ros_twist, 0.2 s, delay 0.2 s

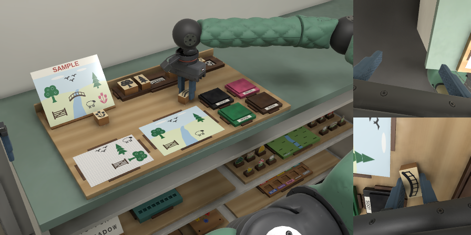R 752 49 41, 0 0 -100, 88 48 0, 28. L 553 646 149, 0 0 -100, 0 -100 0, 110. Base. Camera -177 513 719, 73 -34 -60, -42 -91 -1

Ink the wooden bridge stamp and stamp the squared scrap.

right_twist: {linear: {x: -0.027, y: -0.044, z: 0.131}, angular: {x: 0.00, y: 0.00, z: 0.00}}
right_gripper: {position: 0.018}
left_twist: {linear: {x: 0.000, y: 0.000, z: 0.000}, angular: {x: 0.00, y: 0.00, z: 0.00}}
left_gripper: {position: 0.110}
cmd_vel: {linear: {x: 0.000, y: 0.000}, angular: {z: 0.00}}
